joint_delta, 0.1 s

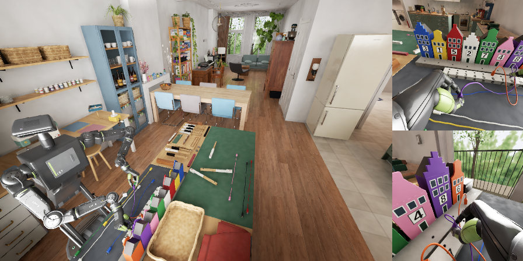R joints 48 3 -62 70 -12 -84 130, 637 -32 59, 58 22 -78, 44 -89 8, 1, tips 16 36 124, 16 58 126, 7 45 63, -10 43 57, -22 42 51. L joints 64 68 -97 131 9 -56 137, 445 197 99, 32 -54 -78, -85 -52 2, 1, tips 15 -35 124, 16 -58 126, 6 -45 63, -10 -43 56, -22 -42 51. Torso joints 438. Base. Camera 1247 -374 1077, -37 78 -51, 91 42 -2

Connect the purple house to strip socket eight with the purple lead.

R494499499493497507505499t501512496i502486495m500499500r500500500l500500500 L500500500499501501499499t501488496i502512496m500500500r500500500l500500500 B500500500
